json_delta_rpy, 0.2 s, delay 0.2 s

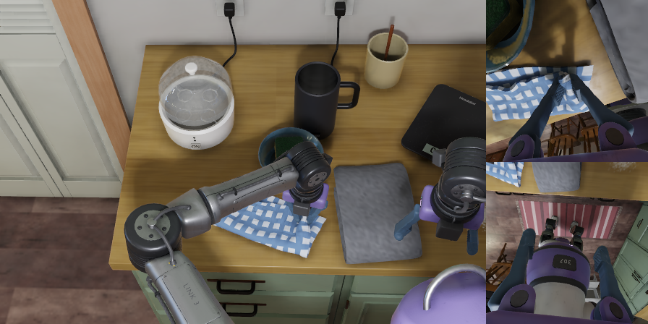R 374 46 302, 0 0 -100, 0 -100 0, 100. L 503 280 30, 0 0 -100, -4 -100 0, 6. Camera -104 201 1228, 50 17 -85, 24 -97 -5

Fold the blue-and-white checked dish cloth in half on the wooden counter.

{"left": {"position": {"x": -2.0, "y": -3.0, "z": 0.2}, "rotation": {"roll": 0.0, "pitch": -0.1, "yaw": -1.4}, "grip": 0.07}}
